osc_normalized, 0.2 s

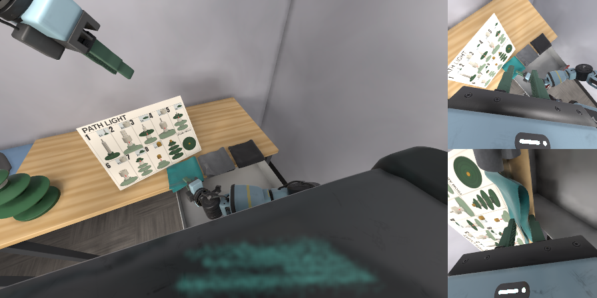R 474 40 809, 83 41 -39, -40 -5 -91, 28. L 454 83 1319, 39 -41 -83, -73 -68 -1, 35. Base. Head -17 49. Camera 96 -23 1433, 63 -19 -75, -29 -96 0

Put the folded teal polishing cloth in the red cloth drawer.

[-0.011, 0.001, 0.020, 0.000, 0.000, 0.000, 0.60, 0.000, 0.000, 0.000, 0.000, 0.000, 0.000, 0.37, 0.000, 0.000, 0.000, 0.000, 0.000]
